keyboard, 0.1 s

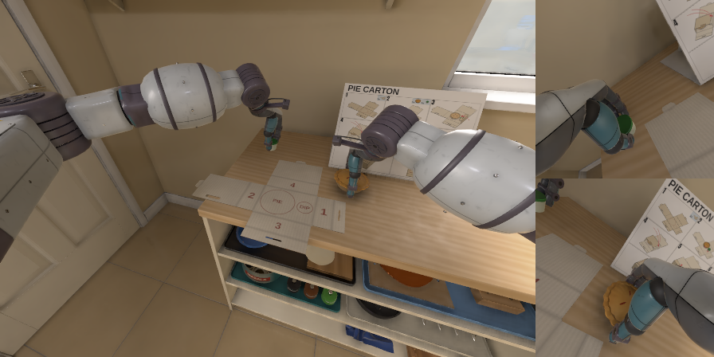R 269 413 514, -1 100 -1, 31 1 95, 96, tips 21 -2 154, 30 115 155, 6 113 155. L 15 367 681, 0 100 0, -34 0 -94, 36, tips 21 -28 153, 30 -85 155, 6 -85 154. Base. Head 25 38. Camera 452, 0 62 78, 100 0 0

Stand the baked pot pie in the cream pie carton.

R> a15 r9 s3 x15 L> x14
